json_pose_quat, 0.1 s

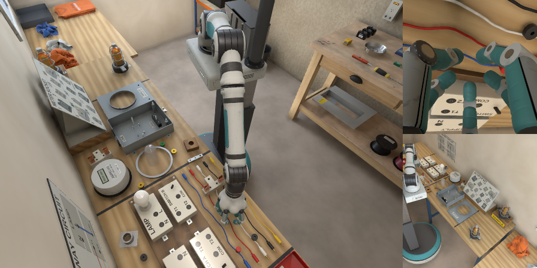R 254 686 966, 7 21 -97, 32 92 22, 36, tips 0 -26 146, 24 -8 147, 16 21 146, -16 21 146, -25 -8 147. Base. Camera 477 948 1889, -22 -58 -78, -94 35 0
{"arm": {"position": [0.254, 0.686, 0.966], "rotation": [0.018, 0.166, 0.980, 0.112], "gripper": 0.036, "thumb": [0.000, -0.026, 0.146], "index": [0.024, -0.008, 0.147], "middle": [0.016, 0.021, 0.146], "ring": [-0.016, 0.021, 0.146], "little": [-0.025, -0.008, 0.147]}, "base": [0.000, 0.000, 0.000]}

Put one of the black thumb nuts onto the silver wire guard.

{"arm": {"position": [0.255, 0.686, 0.966], "gripper": 0.037, "ring": [-0.016, 0.022, 0.146], "little": [-0.026, -0.008, 0.146]}, "base": [-0.026, 0.026, 0.002]}
